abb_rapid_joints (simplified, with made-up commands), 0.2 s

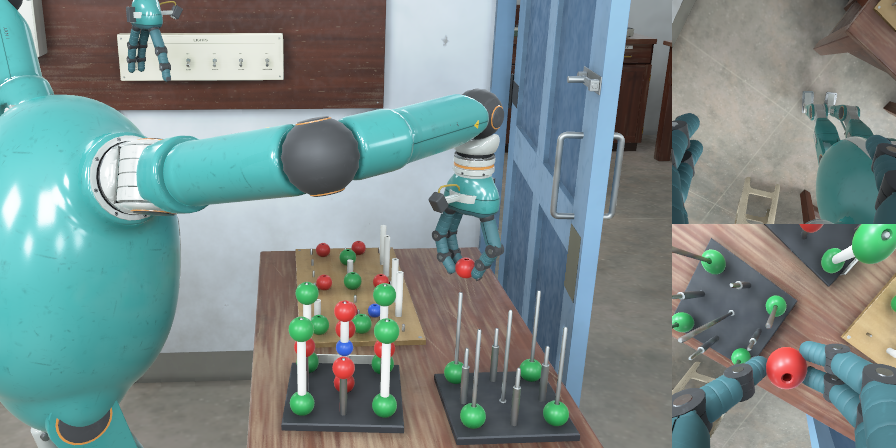R joints 82 102 -70 92 105 -91 -84, 401 -515 188, -1 0 -100, -7 100 0, 23, tips 0 -20 145, 12 20 146, -12 20 147. L joints 15 134 24 105 -39 100 -58, 294 326 389, 0 0 -100, 0 -100 0, 126, tips 0 75 145, 12 -74 147, -12 -74 147. Torso joints 478. Base. Camera -439 -1275 657, 58 74 -34, 79 -61 1
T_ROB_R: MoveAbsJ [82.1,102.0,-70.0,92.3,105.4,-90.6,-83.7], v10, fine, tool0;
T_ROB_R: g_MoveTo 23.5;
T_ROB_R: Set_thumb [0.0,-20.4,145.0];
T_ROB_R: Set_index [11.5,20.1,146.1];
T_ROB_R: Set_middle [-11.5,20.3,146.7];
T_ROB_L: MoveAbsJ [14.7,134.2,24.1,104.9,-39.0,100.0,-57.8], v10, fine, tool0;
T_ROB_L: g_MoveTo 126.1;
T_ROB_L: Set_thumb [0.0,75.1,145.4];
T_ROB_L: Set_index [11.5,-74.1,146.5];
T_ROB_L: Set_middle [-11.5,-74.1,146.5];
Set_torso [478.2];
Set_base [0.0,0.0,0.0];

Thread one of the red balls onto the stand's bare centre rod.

T_ROB_R: MoveAbsJ [80.2,103.0,-69.7,84.0,105.3,-91.3,-96.5], v300, fine, tool0;
T_ROB_R: g_MoveTo 9.0;
T_ROB_R: Set_thumb [0.0,-12.9,142.7];
T_ROB_R: Set_index [11.5,14.8,144.7];
T_ROB_R: Set_middle [-11.5,13.8,144.7];
Set_base [-0.1,-0.1,0.0];
